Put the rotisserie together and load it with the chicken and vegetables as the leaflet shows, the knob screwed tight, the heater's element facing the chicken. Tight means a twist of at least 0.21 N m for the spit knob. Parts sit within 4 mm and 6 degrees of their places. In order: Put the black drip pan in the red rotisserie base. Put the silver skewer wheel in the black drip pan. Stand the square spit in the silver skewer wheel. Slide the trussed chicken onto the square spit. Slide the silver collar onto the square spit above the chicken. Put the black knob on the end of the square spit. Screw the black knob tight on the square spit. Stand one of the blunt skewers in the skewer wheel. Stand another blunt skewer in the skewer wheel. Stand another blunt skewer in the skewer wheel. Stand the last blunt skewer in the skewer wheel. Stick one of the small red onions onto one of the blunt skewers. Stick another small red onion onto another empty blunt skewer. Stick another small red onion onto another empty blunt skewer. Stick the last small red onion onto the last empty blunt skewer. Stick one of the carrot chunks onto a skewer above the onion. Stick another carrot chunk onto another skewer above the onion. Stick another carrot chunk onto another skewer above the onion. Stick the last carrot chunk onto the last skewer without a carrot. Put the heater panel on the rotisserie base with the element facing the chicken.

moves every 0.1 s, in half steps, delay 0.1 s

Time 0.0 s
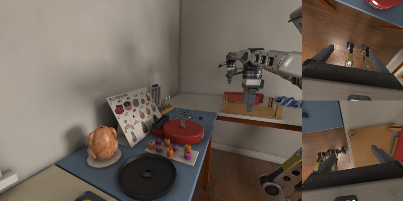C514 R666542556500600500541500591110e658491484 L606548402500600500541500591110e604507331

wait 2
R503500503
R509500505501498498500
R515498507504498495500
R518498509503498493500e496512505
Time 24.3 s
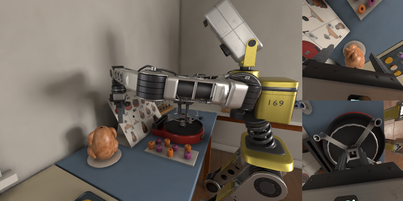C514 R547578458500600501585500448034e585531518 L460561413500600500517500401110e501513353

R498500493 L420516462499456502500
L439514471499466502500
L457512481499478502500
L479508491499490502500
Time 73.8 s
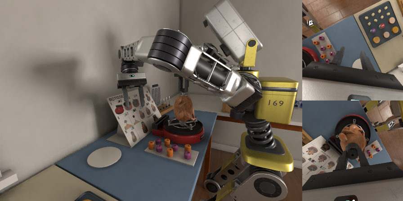C514 R547538455500600500549500413030e596477507 L485538381515591462407500465048e511491339

R500502500500608500500
R502502501500608500500
R502502501500608500500e518466468
R500502500500610500500
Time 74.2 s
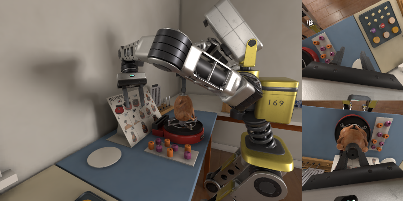C514 R547538455499600500470500405030e600470502 L485538381514591462406500465048e511491339

R500502500501610498500
R500502500501608498500
R500502500500602500500e510482475
R500500500500584500500e503494490
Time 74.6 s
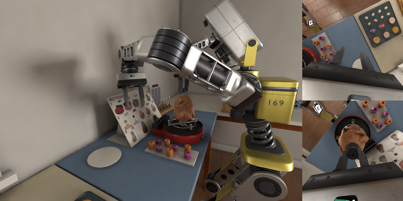C514 R547538455500600500409500458030e604463494 L485538381514591462407500465048e511491339

R500500500501558498500e497502503
R500500500501530498500
hold
hold
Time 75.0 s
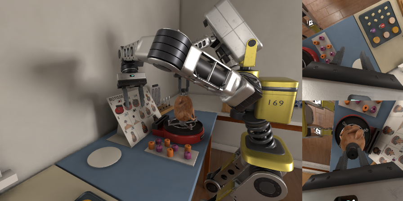C514 R546538455500600500400500503030e604462493 L485538381515591462407500465048e511491339

R502500501500500500514
R502500501500500500513
R500500500
hold
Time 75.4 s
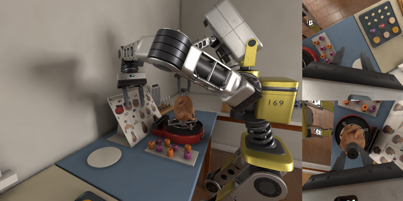C514 R547538455500600500400500504043e605462493 L485538381514591462406500465048e511491339

R500500500500494500500
R500500500500474500500
R500500500500450500500
R500500500500422500500
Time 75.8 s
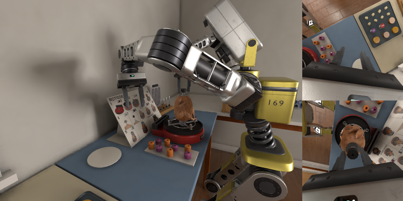C514 R547538455500600500400500495043e604463494 L485538381514591462406500465048e511491339

R500502500501402498500
R500502500500394500500
R498500499500392500500
R500500500500390500500
